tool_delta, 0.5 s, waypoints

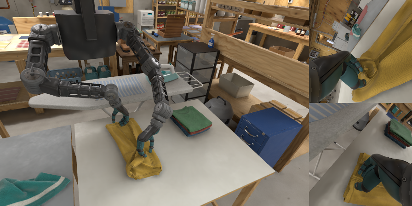R -185 709 804, -35 92 -14, 86 38 35, 27, tips 15 25 124, 21 68 125, 4 68 125, -13 68 122. L -2 697 577, 11 92 -37, 85 10 51, 27, tips 15 -26 124, 21 -67 125, 4 -68 125, -13 -68 122. Base. Camera 740, 3 57 82, 100 -5 0

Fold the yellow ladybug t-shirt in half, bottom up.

R496455428474506531501t500499500i500500500m500500500r501499500 L495533405490514469501t500500500m500500500r500500500 B500500500
